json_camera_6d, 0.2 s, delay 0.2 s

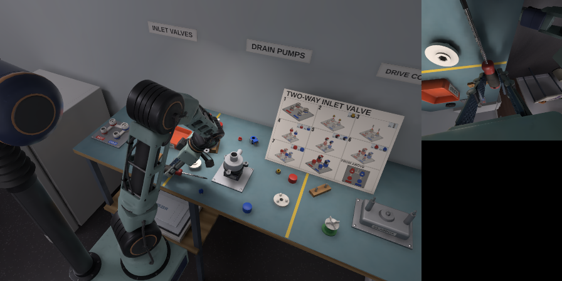R -151 109 1091, -55 51 66, -24 66 -71, 32. Base. Camera 868, -2 -74 -68
{"arm": {"position": [-0.151, 0.109, 1.091], "rotation": [0.798, 0.554, 0.239, -0.243, 0.658, -0.713], "gripper": 0.032}, "base": [0.000, 0.000, 0.000]}

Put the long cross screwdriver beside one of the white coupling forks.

{"arm": {"position": [-0.151, 0.124, 1.105], "rotation": [0.797, 0.555, 0.238, -0.244, 0.657, -0.713], "gripper": 0.000}, "base": [0.000, 0.000, 0.000]}
